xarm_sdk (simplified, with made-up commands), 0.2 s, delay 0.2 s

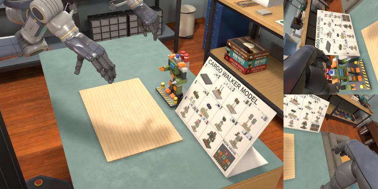R 483 -61 411, 0 0 -100, 100 0 0, 96, tips 15 -12 123, 21 106 124, 4 106 125, -13 107 122, -28 104 102. L 555 397 338, 16 22 -96, -84 55 -2, 29, tips 15 -17 125, 15 -77 125, 6 -43 74, -10 -40 66, -21 -39 60. Base. Camera 827 -809 914, -20 78 -59, 97 25 -1
right.set_servo_cartesian([483.0, -61.3, 411.0, -179.9, 0.1, 90.0])
right.set_gripper_position(850)
right.move_thumb(14.9, -12.0, 123.1)
right.move_index(21.1, 105.6, 124.2)
right.move_middle(3.9, 106.3, 125.3)
right.move_ring(-12.6, 106.7, 121.6)
right.move_little(-28.1, 104.4, 102.2)
left.set_servo_cartesian([554.5, 396.6, 337.6, -178.9, 15.6, -122.9])
left.set_gripper_position(256)
left.move_thumb(14.9, -16.6, 124.5)
left.move_index(15.3, -77.4, 125.1)
left.move_middle(6.1, -43.5, 74.1)
left.move_ring(-9.9, -39.9, 66.1)
left.move_little(-21.4, -39.4, 59.7)
base.move(0.0, 0.0, 0.0)

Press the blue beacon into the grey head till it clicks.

finish()
